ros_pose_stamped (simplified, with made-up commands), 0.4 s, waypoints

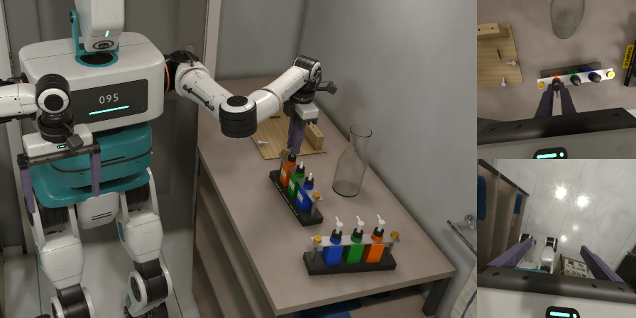R 332 -169 257, 0 0 -100, 0 -100 0, 128. L 240 521 151, 1 3 -100, 99 -15 0, 16. Base. Camera 1310 -382 1088, -67 45 -58, 49 87 10
right_pose: {position: {x: 0.3322, y: -0.1686, z: 0.2574}, orientation: {x: -1.000, y: 0.000, z: 0.000, w: 0.001}}
right_gripper: {position: 0.1280}
left_pose: {position: {x: 0.2400, y: 0.5206, z: 0.1508}, orientation: {x: -0.758, y: -0.652, z: -0.011, w: 0.008}}
left_gripper: {position: 0.0161}
base: {forward: 0.0000, left: 0.0000, turn_left: 0.000}

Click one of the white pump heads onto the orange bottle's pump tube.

right_pose: {position: {x: 0.3325, y: -0.1681, z: 0.2572}, orientation: {x: -1.000, y: 0.000, z: 0.000, w: 0.000}}
left_pose: {position: {x: 0.2390, y: 0.5208, z: 0.1488}, orientation: {x: -0.758, y: -0.652, z: -0.011, w: 0.008}}
left_gripper: {position: 0.0270}
